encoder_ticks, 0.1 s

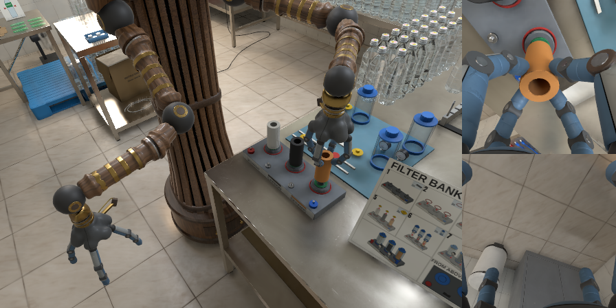R joints -16 58 89 88 -57 -90 -62, 625 -554 -7, 0 0 -100, 99 -17 0, 195, tips 0 -110 179, 109 0 179, 0 109 179, -109 0 179. L joints 39 81 -88 85 80 -91 -19, 772 214 190, 0 0 -100, -42 91 0, 41, tips 0 31 177, 31 0 177, 0 -30 178, -30 0 177. Torso joints 444. Base. Camera 1322 -325 924, -68 26 -69, 43 90 -8
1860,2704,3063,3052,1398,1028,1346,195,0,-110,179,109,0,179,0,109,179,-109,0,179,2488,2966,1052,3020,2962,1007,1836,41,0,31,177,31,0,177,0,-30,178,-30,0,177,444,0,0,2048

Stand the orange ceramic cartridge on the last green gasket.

1860,2704,3063,3052,1398,1028,1346,195,0,-110,179,109,0,179,0,109,179,-109,0,179,2488,2964,1052,3018,2961,1008,1833,26,0,20,172,15,0,170,-1,-14,171,-13,0,170,444,0,0,2048
